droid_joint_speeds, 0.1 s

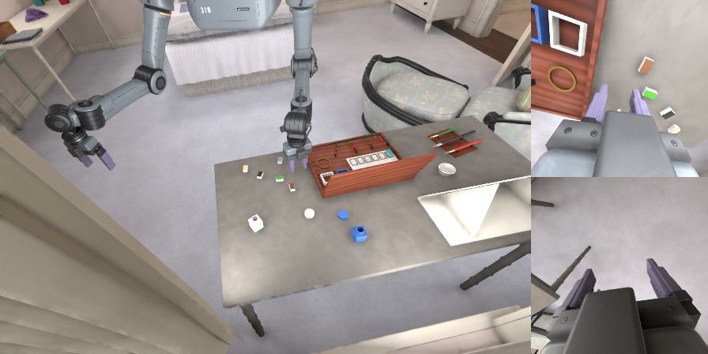R joints 22 13 7 77 41 -105 -51, 519 -438 167, 0 0 -100, 0 -100 0, 94. L joints -18 -1 7 110 -11 -93 36, 324 282 66, -1 3 -100, 53 -85 -3, 42. Torso joints 548. Base. Camera 992 375 789, -62 -22 -75, -23 97 -9

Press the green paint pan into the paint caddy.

[-0.01, 0.00, 0.00, 0.01, 0.00, 0.00, 0.00, 0.00, 0.16, 0.13, -0.48, -0.14, -0.07, 0.02, 0.06, 0.56, 0.000, 0.000, 0.000, 0.00]
